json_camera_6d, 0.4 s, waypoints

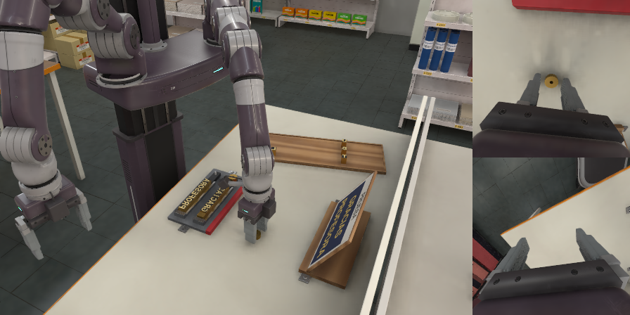R -352 160 798, 2 82 57, 68 -43 59, 94. L 52 190 1016, 2 82 57, 58 -47 66, 42. Base. Camera 751, -2 -82 -57
{"right": {"position": [-0.352, 0.160, 0.798], "rotation": [-0.728, -0.384, 0.568, 0.685, -0.427, 0.590], "gripper": 0.094}, "left": {"position": [0.052, 0.190, 1.016], "rotation": [-0.813, -0.322, 0.484, 0.581, -0.473, 0.662], "gripper": 0.042}, "base": [0.000, 0.000, 0.000]}

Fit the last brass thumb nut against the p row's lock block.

{"right": {"position": [-0.352, 0.159, 0.798], "rotation": [-0.728, -0.384, 0.568, 0.685, -0.427, 0.590], "gripper": 0.094}, "left": {"position": [0.051, 0.198, 1.022], "rotation": [-0.813, -0.322, 0.485, 0.581, -0.473, 0.662], "gripper": 0.042}, "base": [0.000, 0.000, 0.000]}
